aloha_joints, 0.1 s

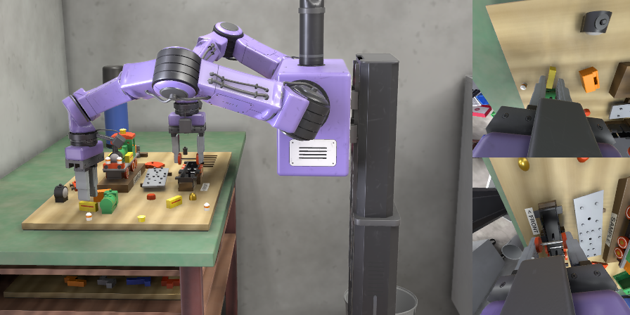R joints 118 30 69 119 -45 -89 16, 378 -50 95, 0 -1 -100, 100 4 0, 55. L joints 116 28 50 80 -37 -83 49, 585 184 62, 0 0 -100, -23 -97 0, 23. Torso joints 705. Base. Camera 53 1684 526, 11 -96 -24, -99 -11 -2
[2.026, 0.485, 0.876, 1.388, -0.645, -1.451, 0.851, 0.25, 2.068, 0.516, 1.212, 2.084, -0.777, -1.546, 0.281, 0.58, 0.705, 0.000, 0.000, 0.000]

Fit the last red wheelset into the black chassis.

[2.026, 0.484, 0.877, 1.388, -0.645, -1.452, 0.852, 0.25, 2.034, 0.459, 1.218, 2.048, -0.808, -1.517, 0.298, 0.48, 0.706, 0.000, 0.000, 0.000]
